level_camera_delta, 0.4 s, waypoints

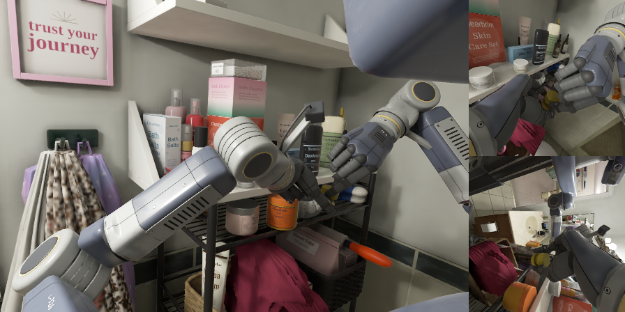R 190 147 504, -57 78 24, -42 -2 -91, 15, tips 15 26 124, 15 67 125, 7 45 63, -10 43 56, -22 42 51. L 179 171 507, 75 65 10, 3 12 -99, 15, tips 14 -27 124, 15 -68 125, 6 -45 62, -10 -43 56, -22 -42 50. Camera 1681, 1 19 98, 100 -6 0

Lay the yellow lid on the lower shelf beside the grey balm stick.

R505487500500501500485t500506499i501494499m500500502r500499501l501499502 L500500500499500500486t502481495i502517495m500500500r500500500l501501501
